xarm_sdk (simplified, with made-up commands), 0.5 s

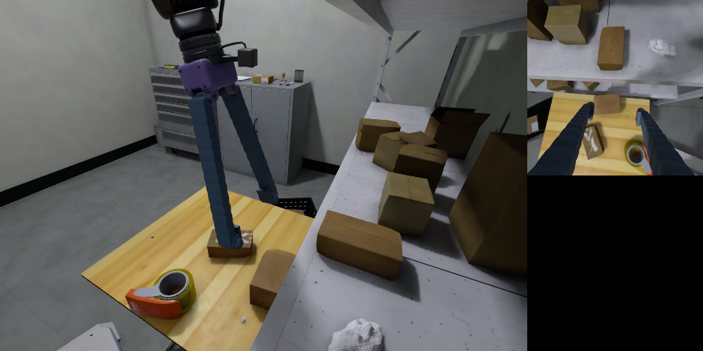R 604 -365 296, 13 -18 -97, -96 -25 -8, 125. Camera 332 -663 620, 63 61 -49, 70 -71 1
arm.set_servo_cartesian([603.5, -365.3, 296.2, -175.0, -12.2, -76.3])
arm.set_gripper_position(560)

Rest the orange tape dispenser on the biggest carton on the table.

arm.set_servo_cartesian([587.7, -351.3, 281.4, -172.5, -7.6, -77.8])
arm.set_gripper_position(561)
